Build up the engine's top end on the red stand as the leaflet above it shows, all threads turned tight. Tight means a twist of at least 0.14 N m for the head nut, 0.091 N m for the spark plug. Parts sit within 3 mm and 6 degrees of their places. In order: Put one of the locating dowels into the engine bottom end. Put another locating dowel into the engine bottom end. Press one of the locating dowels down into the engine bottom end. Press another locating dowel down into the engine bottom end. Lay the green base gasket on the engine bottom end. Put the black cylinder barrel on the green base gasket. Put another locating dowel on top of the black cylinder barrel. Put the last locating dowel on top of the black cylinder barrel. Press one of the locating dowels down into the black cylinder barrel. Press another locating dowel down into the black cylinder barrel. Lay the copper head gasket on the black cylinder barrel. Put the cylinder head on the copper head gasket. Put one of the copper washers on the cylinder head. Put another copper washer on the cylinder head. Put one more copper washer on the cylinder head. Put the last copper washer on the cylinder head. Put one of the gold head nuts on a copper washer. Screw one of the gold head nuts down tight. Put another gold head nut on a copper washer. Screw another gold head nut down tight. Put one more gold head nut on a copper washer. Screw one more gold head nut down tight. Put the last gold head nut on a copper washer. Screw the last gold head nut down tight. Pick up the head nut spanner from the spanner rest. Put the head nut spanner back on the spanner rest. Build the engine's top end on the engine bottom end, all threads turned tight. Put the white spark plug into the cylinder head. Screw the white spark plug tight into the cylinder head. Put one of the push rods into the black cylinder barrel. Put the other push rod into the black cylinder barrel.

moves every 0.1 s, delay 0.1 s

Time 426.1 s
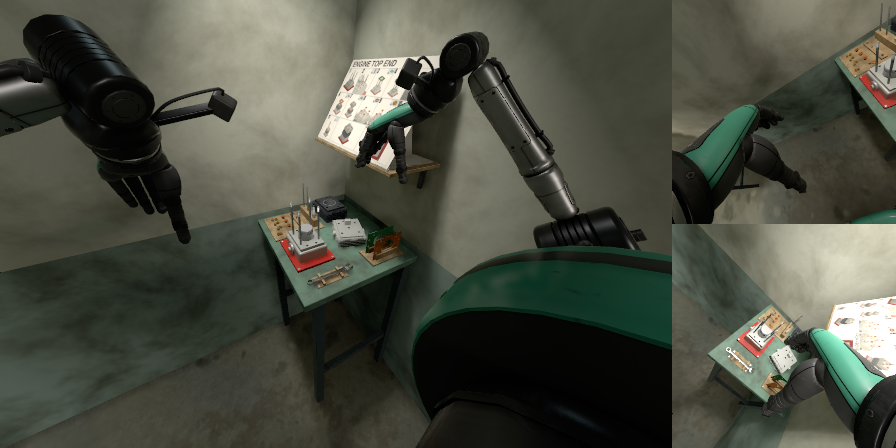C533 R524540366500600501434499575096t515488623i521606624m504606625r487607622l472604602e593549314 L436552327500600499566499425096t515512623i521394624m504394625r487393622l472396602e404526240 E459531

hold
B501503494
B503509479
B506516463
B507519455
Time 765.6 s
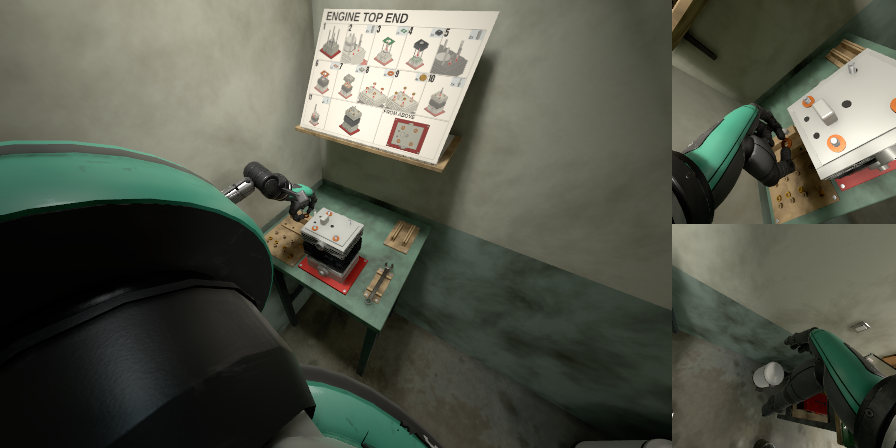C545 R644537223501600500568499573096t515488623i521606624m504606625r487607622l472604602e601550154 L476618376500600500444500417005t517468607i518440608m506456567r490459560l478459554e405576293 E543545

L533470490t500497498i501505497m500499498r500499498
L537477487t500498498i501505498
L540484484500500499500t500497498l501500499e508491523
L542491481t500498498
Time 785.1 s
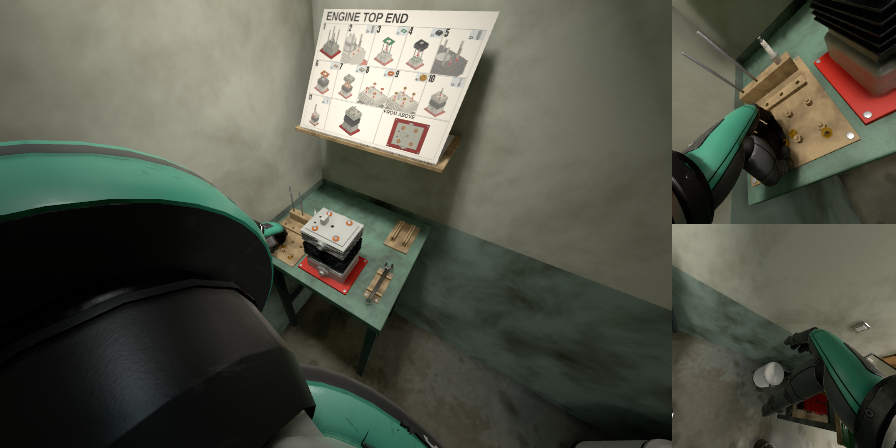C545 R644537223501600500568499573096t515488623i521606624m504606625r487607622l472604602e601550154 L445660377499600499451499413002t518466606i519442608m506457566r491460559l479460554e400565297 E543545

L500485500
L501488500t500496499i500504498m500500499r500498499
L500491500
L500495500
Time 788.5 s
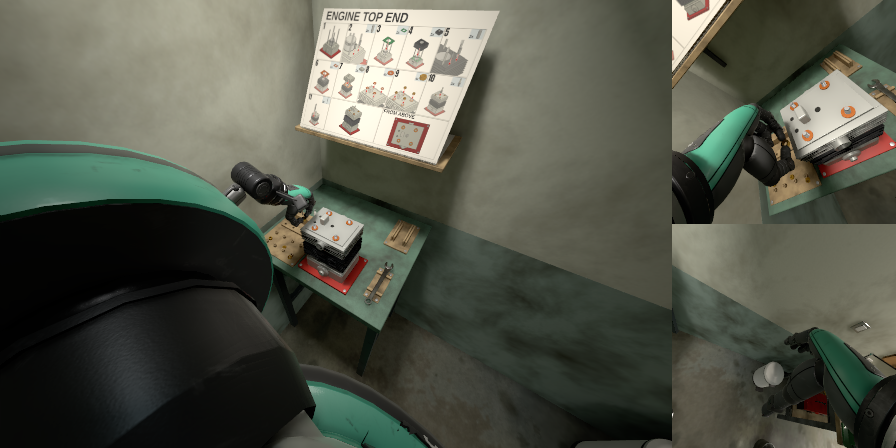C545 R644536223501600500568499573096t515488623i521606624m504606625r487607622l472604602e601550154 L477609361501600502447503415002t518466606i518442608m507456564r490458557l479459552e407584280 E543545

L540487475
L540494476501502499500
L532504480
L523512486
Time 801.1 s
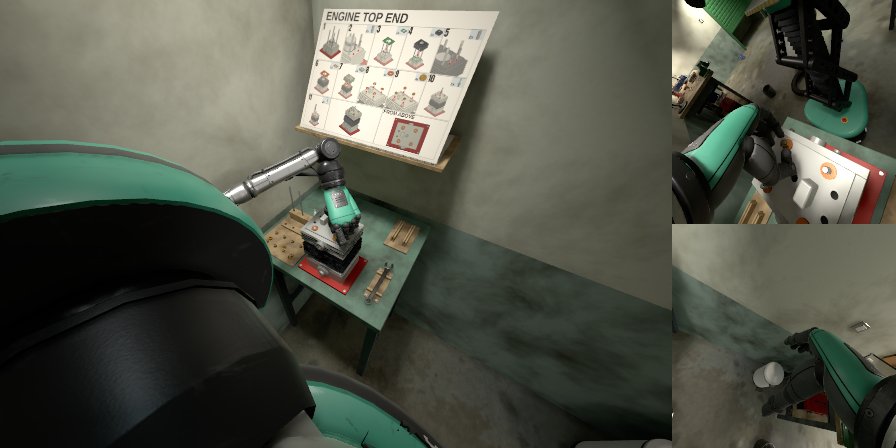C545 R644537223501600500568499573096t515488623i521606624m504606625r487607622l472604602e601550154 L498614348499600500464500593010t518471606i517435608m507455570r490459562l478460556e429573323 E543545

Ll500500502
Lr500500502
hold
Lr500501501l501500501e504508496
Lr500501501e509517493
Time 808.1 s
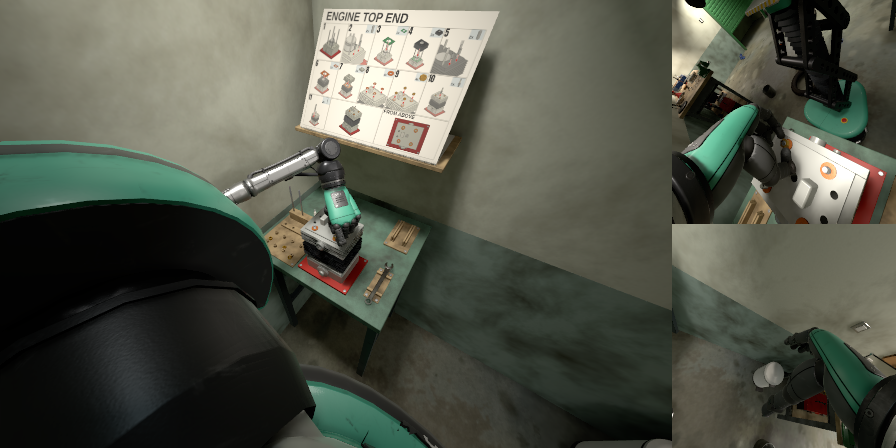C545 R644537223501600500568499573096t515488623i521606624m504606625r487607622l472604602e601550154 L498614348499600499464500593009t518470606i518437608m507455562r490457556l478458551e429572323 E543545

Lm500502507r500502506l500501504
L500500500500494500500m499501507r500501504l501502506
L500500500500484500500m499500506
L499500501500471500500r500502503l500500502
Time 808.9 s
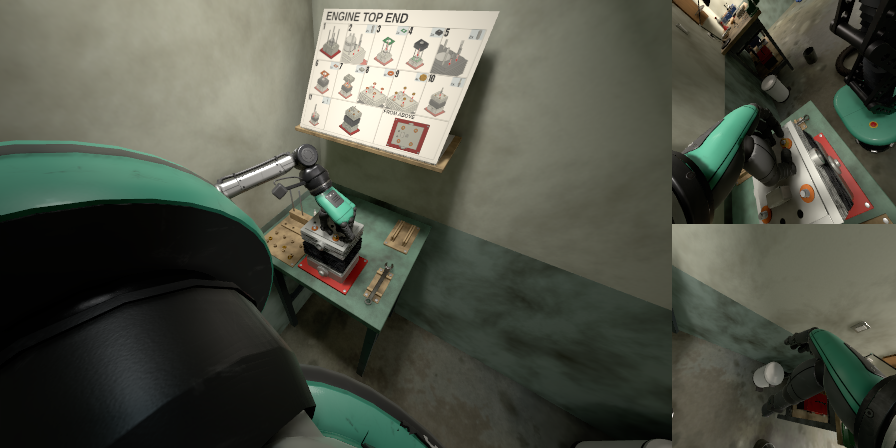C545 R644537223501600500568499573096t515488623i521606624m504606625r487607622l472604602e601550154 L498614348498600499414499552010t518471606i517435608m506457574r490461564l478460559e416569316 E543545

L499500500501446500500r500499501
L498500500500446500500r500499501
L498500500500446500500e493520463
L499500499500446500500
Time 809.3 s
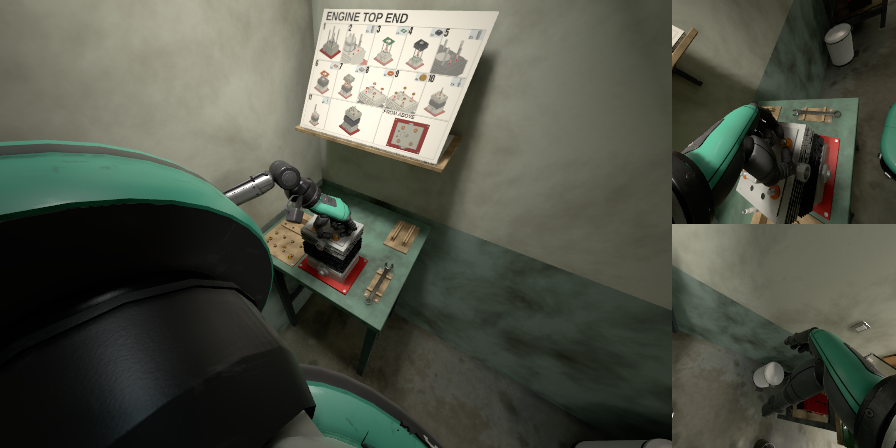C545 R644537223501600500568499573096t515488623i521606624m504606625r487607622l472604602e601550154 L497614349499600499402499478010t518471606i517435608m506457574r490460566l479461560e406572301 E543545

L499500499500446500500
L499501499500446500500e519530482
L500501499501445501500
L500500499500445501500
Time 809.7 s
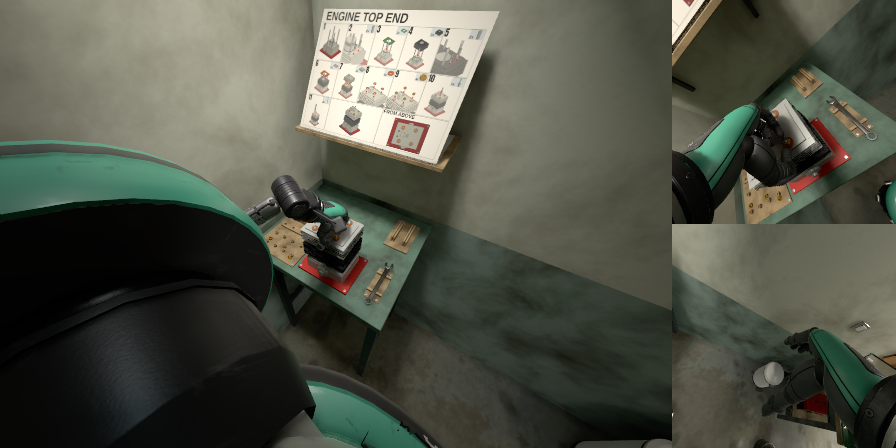C545 R644536223501600500568499573096t515488623i521606624m504606625r487607622l472604602e601550154 L497614348500600499445499417010t518471606i517435608m506457574r490460566l479461560e409582290 E543545

L501499499500446501500
L501500498500452501500
L501500498500461501500
L501500498500475501500t500495500i501506499
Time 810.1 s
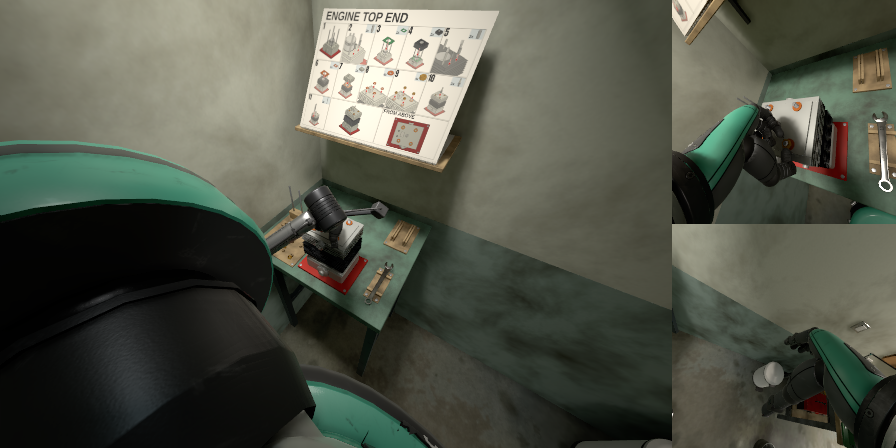C545 R644537223501600500568499573096t515488623i521606624m504606625r487607622l472604602e601550154 L496614348501600500513500401010t518471606i517435608m506457574r490460566l479461560e425595290 E543545

L501500498499489501500
L501500499499497501500i501506499
L500500500i501505500
Lt500504500i500505500
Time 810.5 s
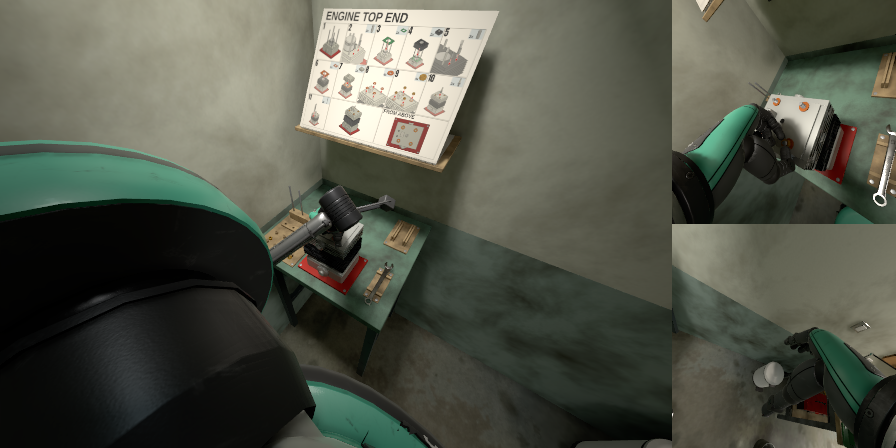C545 R644537223501600500568499573096t515488623i521606624m504606625r487607622l472604602e601550154 L497614348500600500529500404003t518467606i518441608m506457574r490460566l479461560e432598291 E543545

Lt500502500i500500499
Lt500498499i500502498m500500499r500500499l500500498
Lt500495498i501504497m500500497r500500497l500500497
L500500499t501495498i501505498l501500497
Lt500495498i501506498m500500497r500500497l501499497
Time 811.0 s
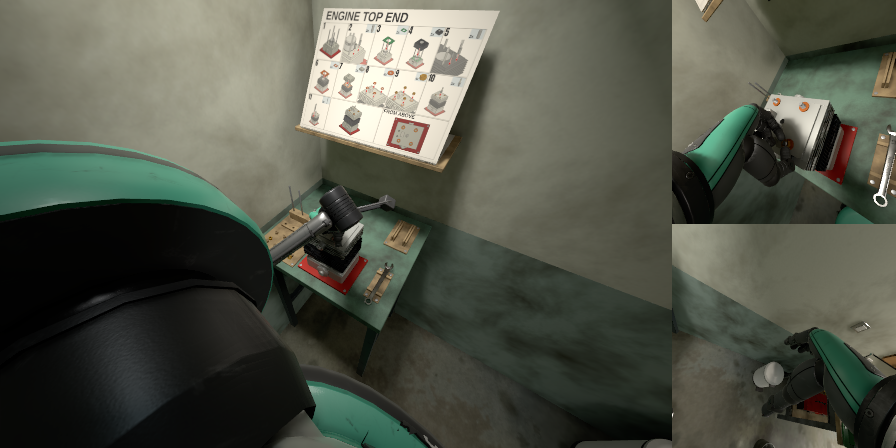C545 R644537223501600500568499573096t515488623i521606624m504606625r487607622l472604602e601550154 L497614348500600499529499404002t518467606i518442607m506457572r490460564l479461558e433598291 E543545

L500500500500506500500m500500497r500500497
L500500500500516500500m500500497r500500497l500500498
L500501500500530500500t501495498m500500497r500500497l500500498
L500501501500543500500m500500497l500500498
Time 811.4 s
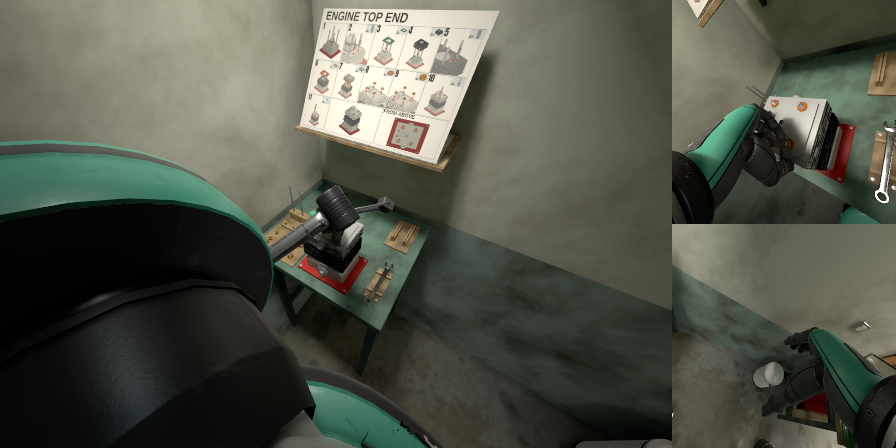C545 R644537223501600500568499573096t515488623i521606624m504606625r487607622l472604602e601550154 L497614348500600499519499402002t517466606i518443608m506457568r490460561l479460555e430597291 E543545

L500501501500551500500i501507497m500500497r500499497l500499498
L500501501500554500500
L500501500500554500500m500499498l500499498
L501501500500554500500r499499499
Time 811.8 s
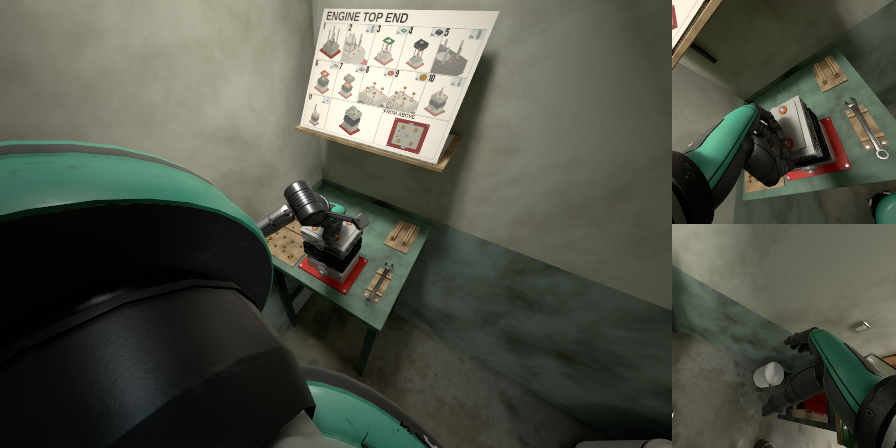C545 R644536223501600500568499573096t515488623i521606624m504606625r487607622l472604602e601550154 L497614348499600499455499411001t517466606i518442608m506457565r491459557l479460553e413587290 E543545

L501501500500554499500
L501501499500555499500
L501501499500555499500t501496498m500499499r500498499l500499499
L501501499499554499500e509479536
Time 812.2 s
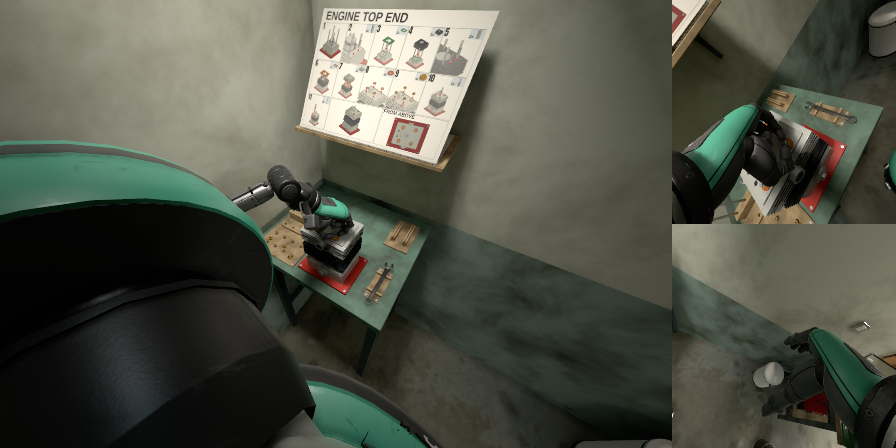C545 R644537223501600500568499573096t515488623i521606624m504606625r487607622l472604602e601550154 L498614348498600500406498467002t517466606i518442608m506456563r490459557l478459551e405573298 E543545

L501501499499554500500
L500501498500553500500
L500501498500553499500e529495535
L500501498499553499500
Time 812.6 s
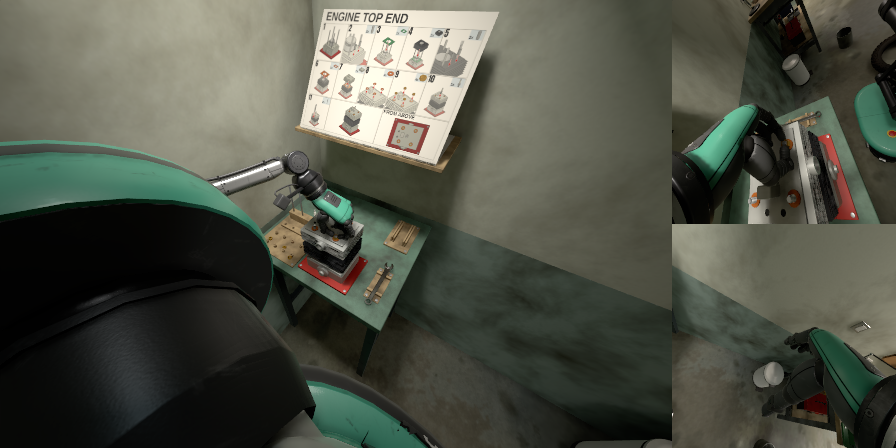C545 R644537223501600500568499573096t515488623i521606624m504606625r487607622l472604602e601550154 L498614348499600500409499541002t517466606i518442608m506455563r490457556l478458550e411564314 E543545

L500501498499549500500
L499501498500540500500
L499501499500527500500
hold
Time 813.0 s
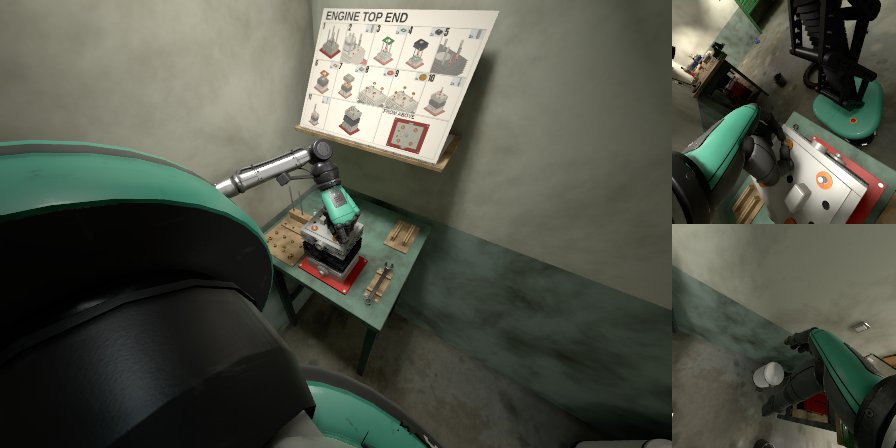C545 R644537223501600500568499573096t515488623i521606624m504606625r487607622l472604602e601550154 L498614348500600499454501589002t517466606i518442608m506455563r490457556l478458550e424568323 E543545

L499501499500504501500
hold
Li501507495
L499501500500499500500
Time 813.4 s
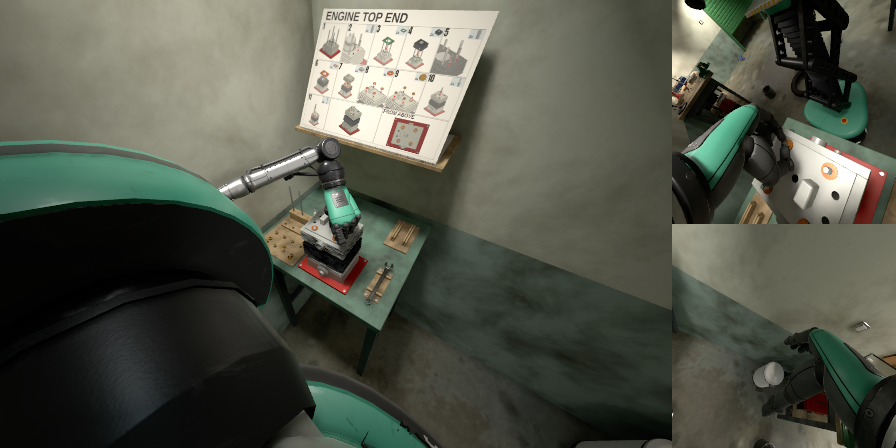C545 R644537223501600500568499573096t515488623i521606624m504606625r487607622l472604602e601550154 L498614348499600499465501594002t517466606i518443608m506455563r490457556l478458550e427569325 E543545

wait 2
Lt501498499i501504498
Lt500499500i500501500
Lt500501500i500499500
Lt500502500i500498500
Lt500503501i500498500
Lt500504501i499497500
Lt500503500i499496500
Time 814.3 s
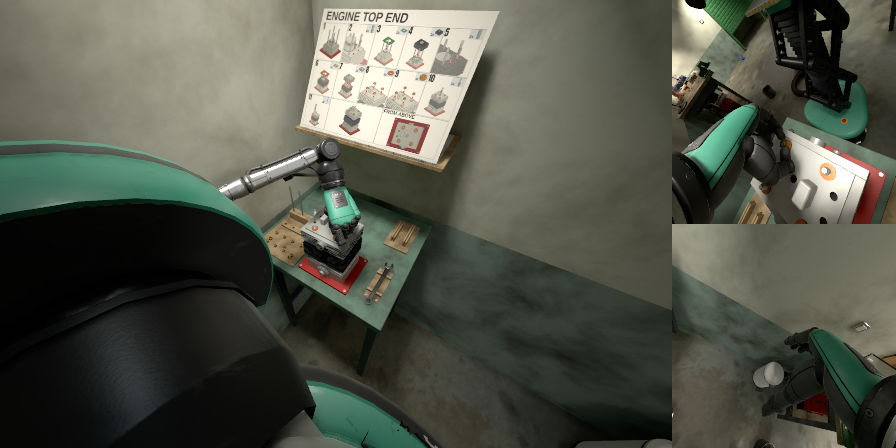C545 R644537223501600500568499573096t515488623i521606624m504606625r487607622l472604602e601550154 L498614348499600499464501593006t517469606i518440608m506455563r490457556l478458550e427569325 E543545

Li499496500m500501503r500502502l500501502
Lm500502507r500501504l500501503
Li500499500m500502507r500503504l501502506
Lm500500507r500501506l501501503
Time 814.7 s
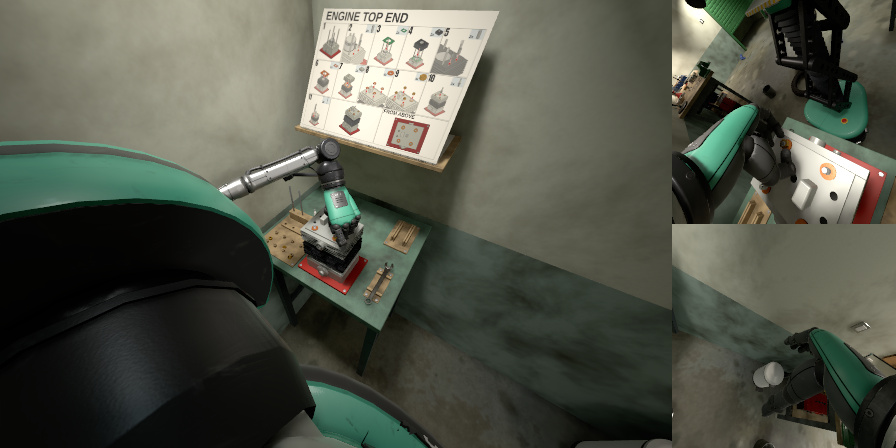C545 R644537223501600500568499573096t515488623i521606624m504606625r487607622l472604602e601550154 L498614348499600499464501593010t517471606i517436608m506456568r490458559l478459553e427569324 E543545

Lm500500505r500500504
Lm500500502r500500504l500500502
Lm500500502
Lr500500502
Ll500500502e502505498
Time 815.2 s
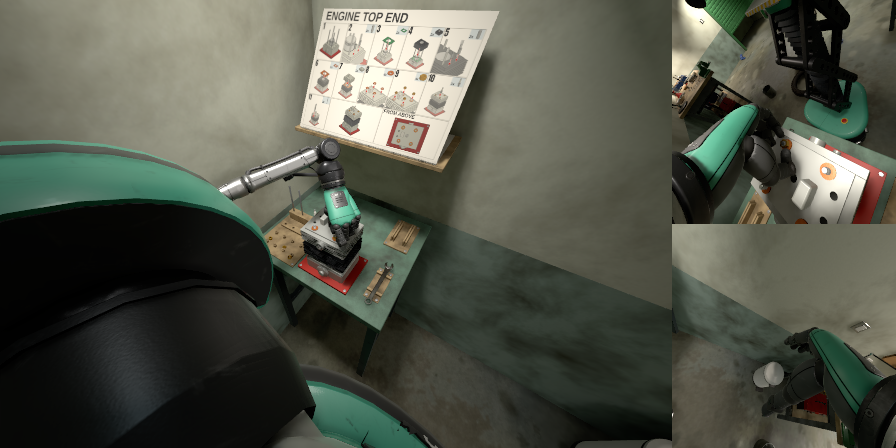C545 R644537223501600500568499573096t515488623i521606624m504606625r487607622l472604602e601550154 L498614348499600499464501593010t517471606i518435608m506457573r490460565l478460557e427569324 E543545

Lr500500501e506514494
L500500499e510522490
Le513526488
Ll501501501e516526488
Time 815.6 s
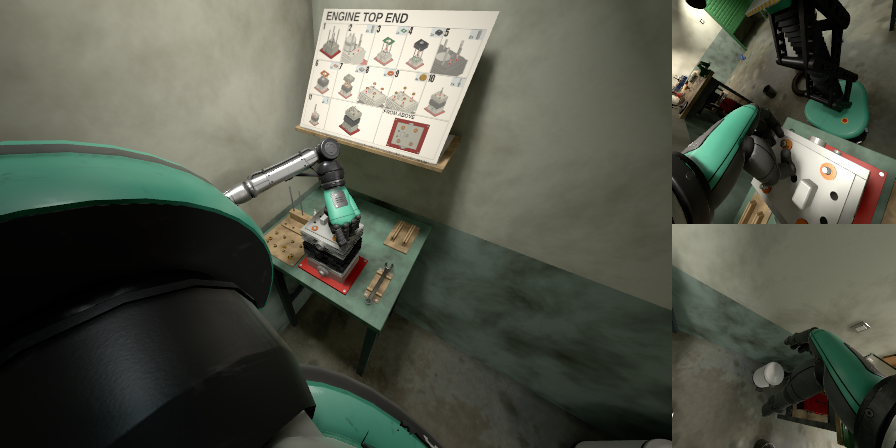C545 R644537223501600500568499573096t515488623i521606624m504606625r487607622l472604602e601550154 L498614348500600499464501593010t517471606i518435608m506457574r490460566l478460559e429574322 E543545

Le514520490
hold
hold
hold
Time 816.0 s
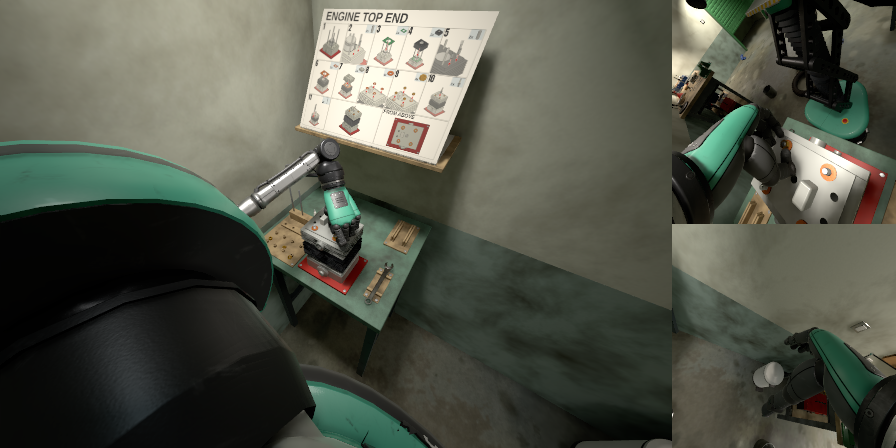C545 R644537223501600500568499573096t515488623i521606624m504606625r487607622l472604602e601550154 L498614348500600499464501593010t517471606i518435608m506457574r490460566l479461560e434582318 E543545

L500500500500498500500
L500500501500490500500e488494499
L499500502501478500500e474485498
L498500502501464500500e463485489
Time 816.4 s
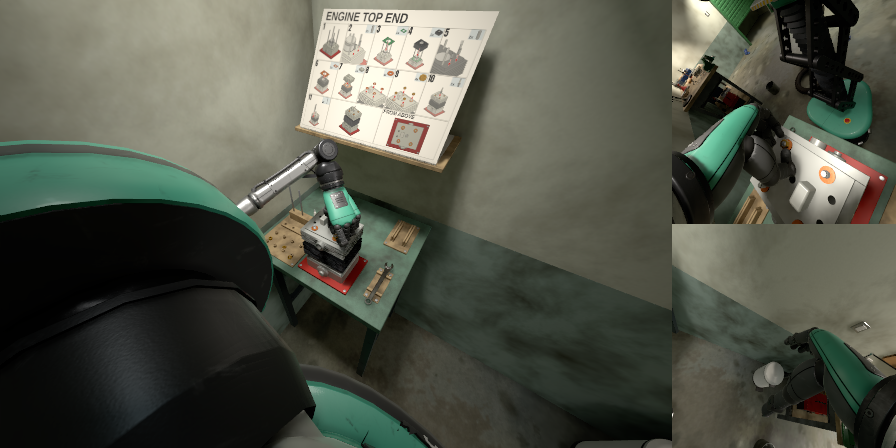C545 R644537223501600500568499573096t515488623i521606624m504606625r487607622l472604602e601550154 L498614348499600499455500589010t517471606i518435608m506457574r490460566l479461560e432581318 E543545

L499499501500453500500
L499499500500447499500e472512463
L499499501500446499500
L498500500500446500500e484520454
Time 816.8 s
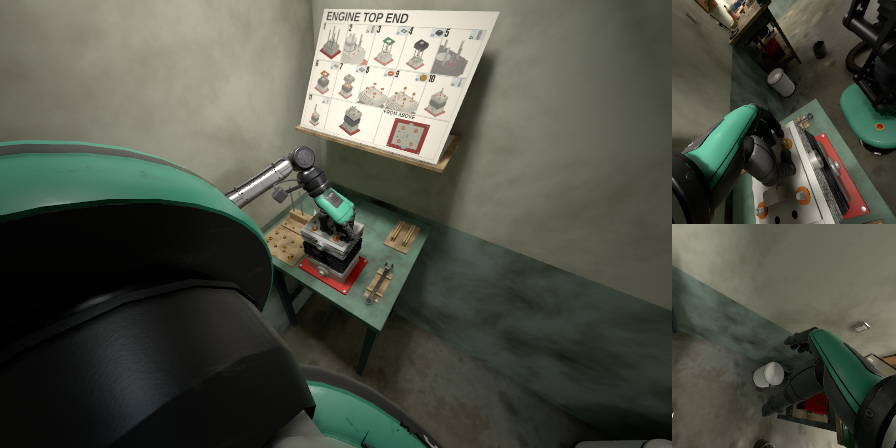C545 R644537223501600500568499573096t515488623i521606624m504606625r487607622l472604602e601550154 L498614348499600500410499543010t517471606i518435608m506457574r490460566l479461560e420579310 E543545

L498500500500446500500
L499500500500446500500
L499500500500446500500e502519462
L499500499500446500500
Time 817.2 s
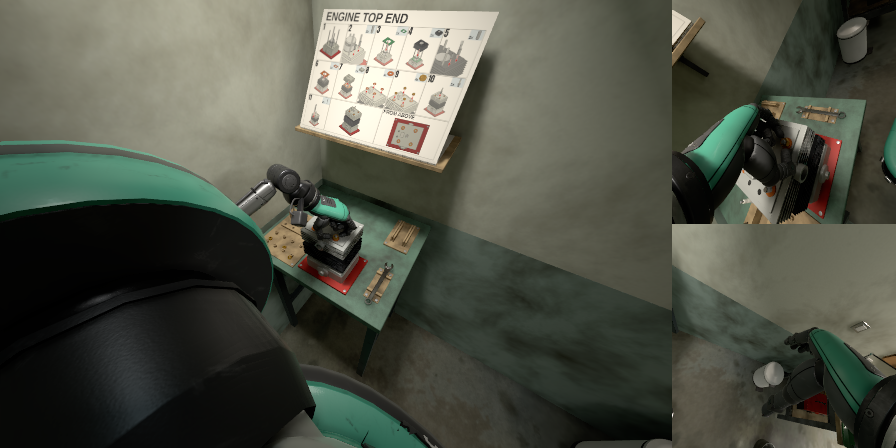C545 R644537223501600500568499573096t515488623i521606624m504606625r487607622l472604602e601550154 L497614349499600499405499468010t517471606i518435608m506457574r490460566l479461560e414586292 E543545

L499500499500446500500
L500499499500446501500e529524478
L500499499500446501500
L501500498500446501500
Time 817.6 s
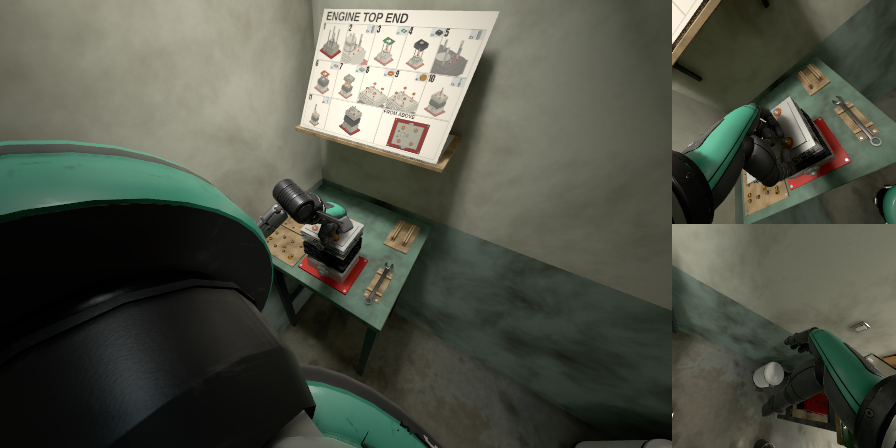C545 R644537223501600500568499573096t515488623i521606624m504606625r487607622l472604602e601550154 L497614349500600499454499411010t517471606i518435608m506457574r490460566l479461560e421595280 E543545

L501501498500448501500
L501500498500457501500
L502500498500468501500t500497500i500503499
L502500498499482501500t500495500i500505499
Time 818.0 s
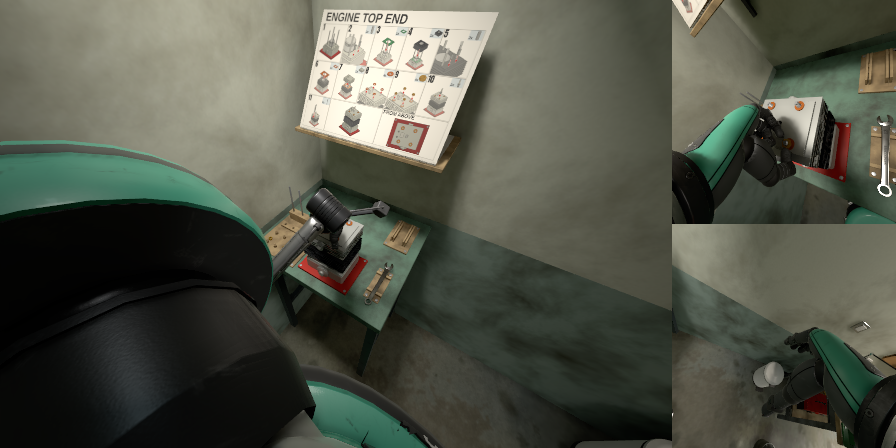C545 R644537223501600500568499573096t515488623i521606624m504606625r487607622l472604602e601550154 L496614348501600500518500402010t517471606i518435608m506457574r490460566l479461560e438604278 E543545

L501500499i501505500
Li500505500
Lt500501500i500505500
Lt500503500i500505500
Lt500500499i500501499l500500499
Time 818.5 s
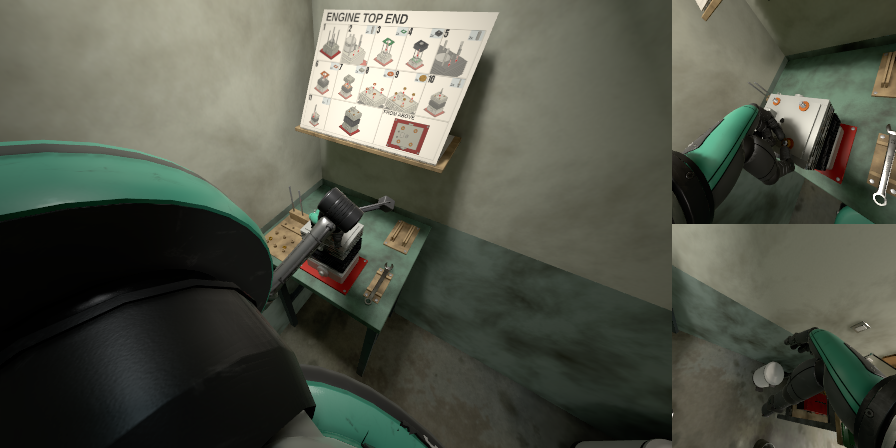C545 R644537223501600500568499573096t515488623i521606624m504606625r487607622l472604602e601550154 L497614348500600499529499404003t517467606i518441608m506457574r490460566l479461560e443605279 E543545

Lt501497498i501503497m500500497r500500497l500500498
L501500499500502501500t501494497i501505496l501500497
L500500500500511500500t501495498m500500497r500500497
L500500501500522500500i501507497m500500497r500500497l501499497e475494500
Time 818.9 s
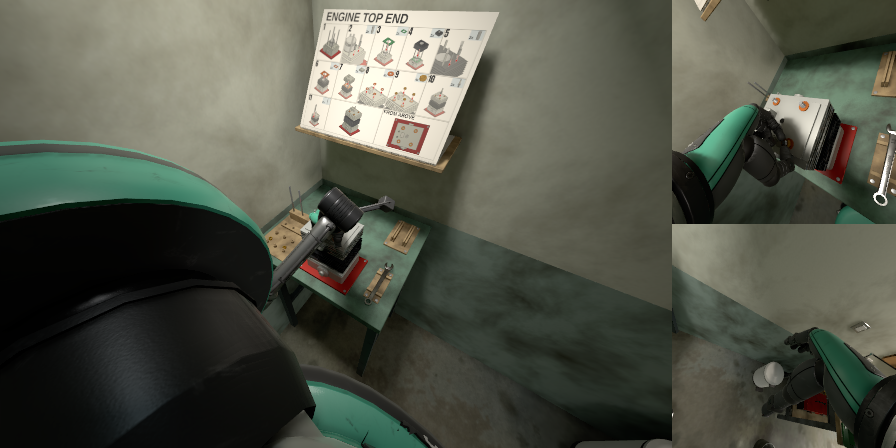C545 R644537223501600500568499573096t515488623i521606624m504606625r487607622l472604602e601550154 L497614348500600499528499404002t518466605i518442607m506457572r490460564l479461558e443605279 E543545

L500500501500536500500m500500497r500500497
L500501501500547500500m500500497r500500497l500500498
L501501501500553500500m500500497r500500497l500500498
L501501501500554499500
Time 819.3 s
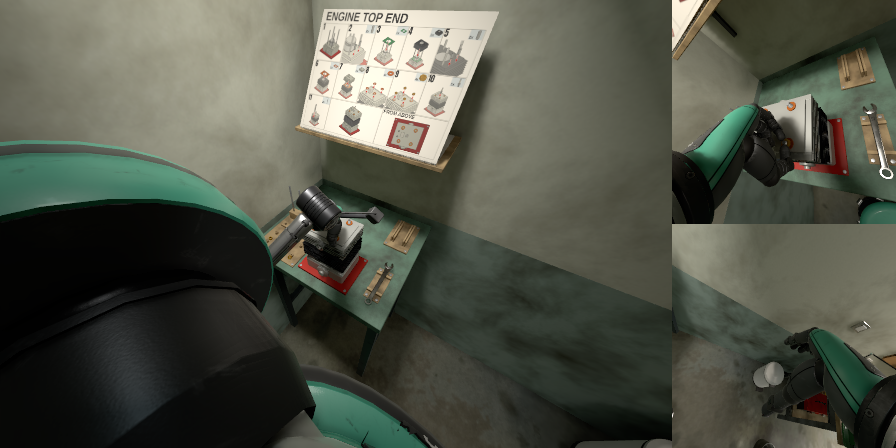C545 R644537223501600500568499573096t515488623i521606624m504606625r487607622l472604602e601550154 L497614348499600499482499402001t517466605i518442608m506457568r491460560l479460555e430601279 E543545

L501501500500554499500m500500497r500499498l500499498
L501501500500554499500
L501501500500554500500
L501501499500554500500m500499498r499499499l500499499e491478535
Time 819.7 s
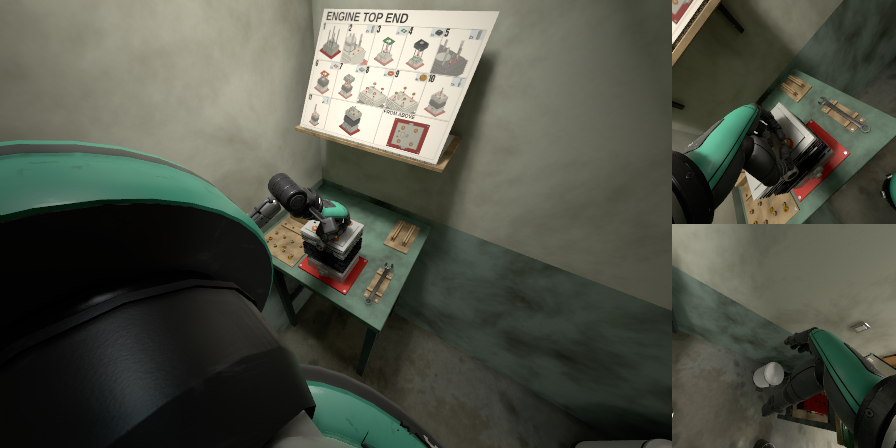C545 R644537223501600500568499573096t515488623i521606624m504606625r487607622l472604602e601550154 L497614349499600499419498441001t517465605i518442608m506457565r491459558l479460552e416590285 E543545

L501501499500555499500
L501501499500555499500
L501501498500554500500r500499499l500499499e514483543
L501501498500554500500
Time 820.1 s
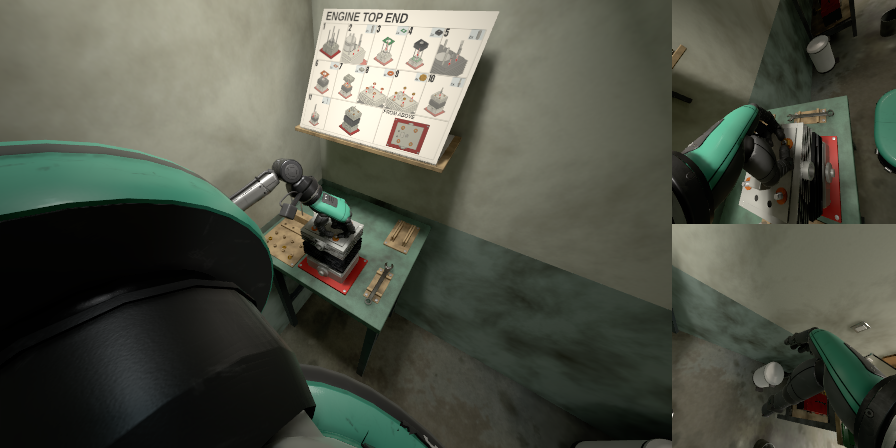C545 R644537223501600500568499573096t515488623i521606624m504606625r487607622l472604602e601550154 L498614349499600500401499514002t517465605i518442608m506456563r490459557l478459552e414581301 E543545

L500501498499555500500
L500501498499553500500
L500500498500543500500e525489527
L499500498500532500500e516486521
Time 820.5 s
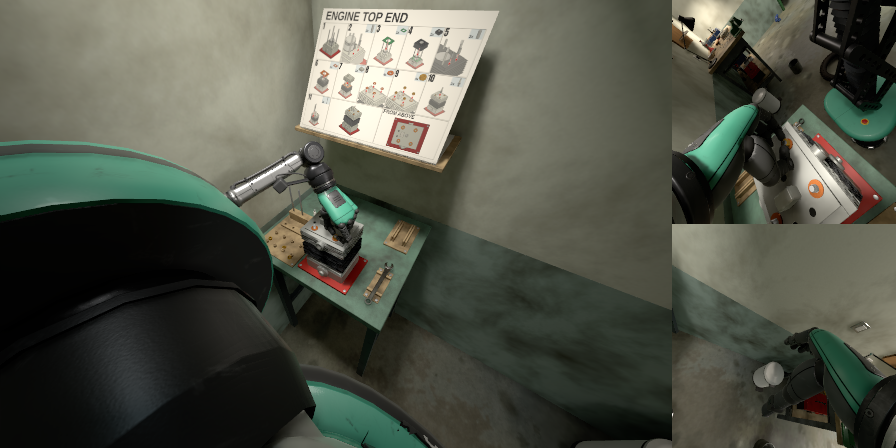C545 R644537223501600500568499573096t515488623i521606624m504606625r487607622l472604602e601550154 L498614348499600499438500579002t517466605i518442608m506456563r490458556l478458551e424575318 E543545

L498500499500518500500
hold
hold
hold
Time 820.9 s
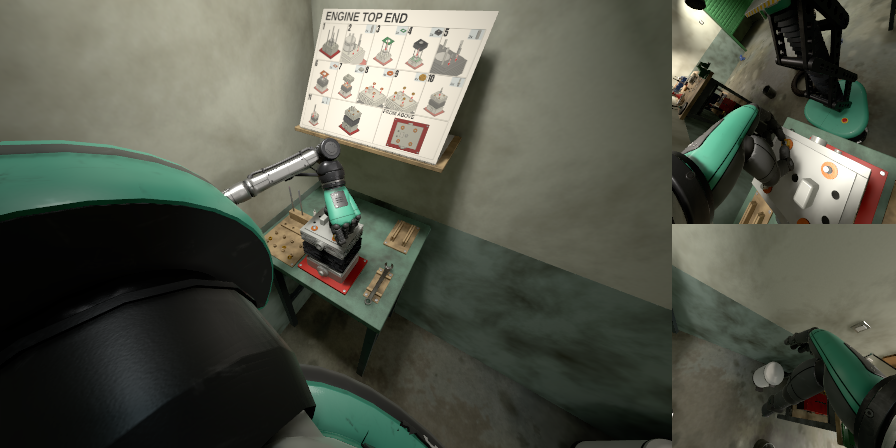C545 R644537223501600500568499573096t515488623i521606624m504606625r487607622l472604602e601550154 L498614348500600499465501594002t517466606i518442608m506456563r490458556l478458551e428572323 E543545

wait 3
Lt501498499i501504498
Lt500499500i500501500
Lt500501500i500499500
L499501500t500502500i500498500
Lt500503500i500498500
Lt500504500i500497500
